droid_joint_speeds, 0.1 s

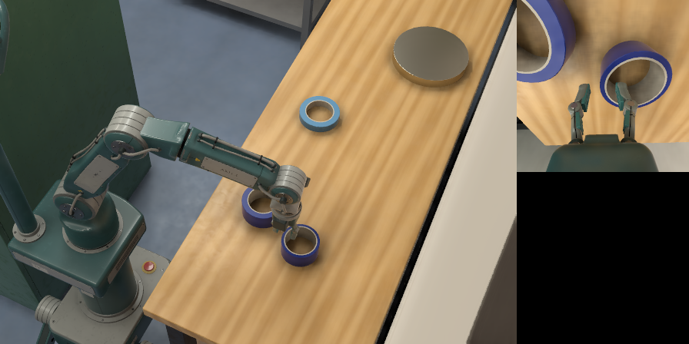R joints 80 24 82 0 73 -80, 113 -531 59, 0 0 -100, 0 -100 0, 33. Base. Camera -717 -837 1570, 52 24 -82, 42 -91 1

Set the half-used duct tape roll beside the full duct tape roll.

[0.00, 0.05, 0.12, 0.00, -0.18, 0.00, 0.53, 0.000, 0.000, 0.00]
